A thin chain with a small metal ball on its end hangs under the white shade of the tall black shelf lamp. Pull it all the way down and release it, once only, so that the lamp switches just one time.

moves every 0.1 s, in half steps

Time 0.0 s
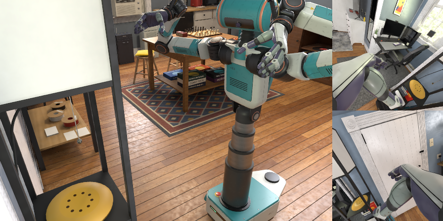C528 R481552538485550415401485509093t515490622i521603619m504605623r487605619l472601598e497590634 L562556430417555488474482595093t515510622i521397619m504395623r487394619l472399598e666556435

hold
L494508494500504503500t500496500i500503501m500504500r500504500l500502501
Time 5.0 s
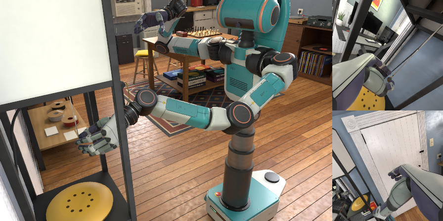C528 R481552538485550415401485509093t515490622i521603619m504605623r487605619l472601598e497590634 L440601399406530486484497599020t516469621i521435623m504432623r488433620l473431608e558612443

L501498501t499499501i500503500m500503500r500505500l500504500
Lt500499501i500505499m500505500r500506500l500505500
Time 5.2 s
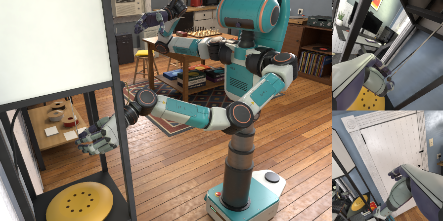C528 R482552538485550415401485509093t515490622i521603619m504605623r487605619l472601598e497590634 L440601400406530486484497599021t515470622i521435623m504433623r488435620l473433608e558612443

R500500500 L500498500t500496500i500506499m500505500
R500500497 L501500499t500496500i500504499m500505500r500506500l500504500
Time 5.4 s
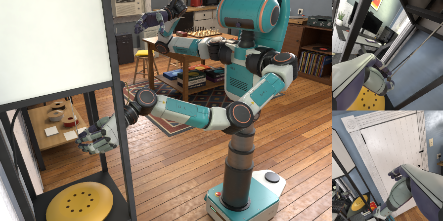C528 R481552538485550415401485509093t515490622i521603619m504605623r487605619l472601598e497590634 L440601400406530486484497599014t515468622i521439622m504437623r488440620l473437608e558612443

L501498499t500496500m500505500r500506500l500504500
Lt500496500m500505500r500506500l500504500
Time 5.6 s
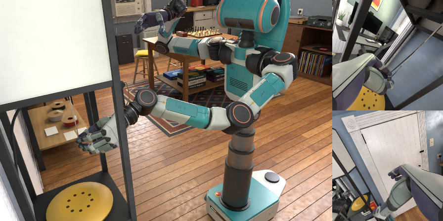C528 R482552538485550415401485508093t515490622i521603619m504605623r487605619l472601598e497590634 L440601399406530486484497599010t515465622i521441622m504440623r488443620l472439608e558612443

Lt500499500m500505500r500506500l500504500
Lt500501500i500499500m500503500l500505500
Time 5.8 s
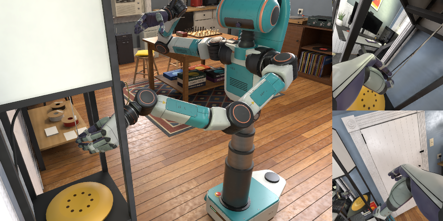C528 R481552538485550415401485508093t515490622i521603619m504605623r487605619l472601598e497590633 L440601399406530486484497599008t515465622i521441622m504442623r488446620l472441608e558612443

Lm500500499l500505499
hold
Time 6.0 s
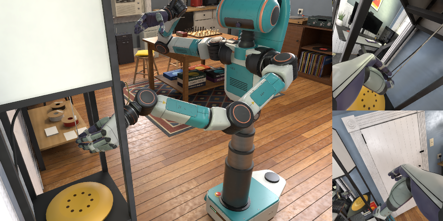C528 R481552538485550415401485508093t515490622i521603619m504605623r487605619l472601598e497590633 L440601399406530486484497599010t515466622i521440622m504442623r488449620l472446607e558612443

Li500499501
Lt501489496m500504499r500495500l500496501
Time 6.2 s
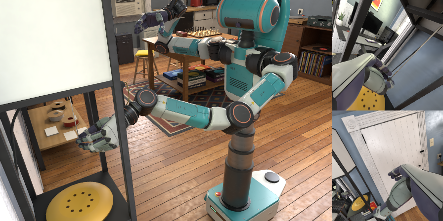C528 R481552538485550415401485508093t515490622i521603619m504605623r487605619l472601598e497590633 L440601399406530486484497599011t515466622i521439622m504441622r488449620l472446607e558612443

Lt503476490i500507498m501508498
Lt505466482i499515495m501511496
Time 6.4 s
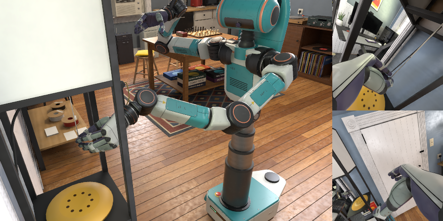C528 R482552538485550415401485508093t515490622i521603619m504605623r487605619l472601598e497590633 L440601399406530486484497599002t517460620i521443621m504442623r488445620l472443608e558612443

L500502500i499514495m501512495
L500510497t502474485i499511495m501516492r500501500l500501500
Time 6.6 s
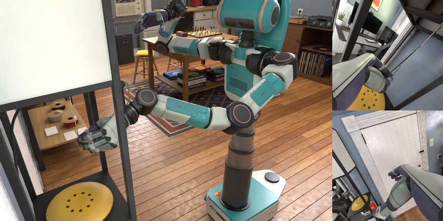C528 R482552538485550415401485509093t515490622i521603619m504605623r487605619l472601598e497590634 L441601400406530486484497599000t518457619i520444621m504441623r488444620l472442608e558612443

R499500499 L500520497t501475486i500512496m501517492
R499500499 L499526496
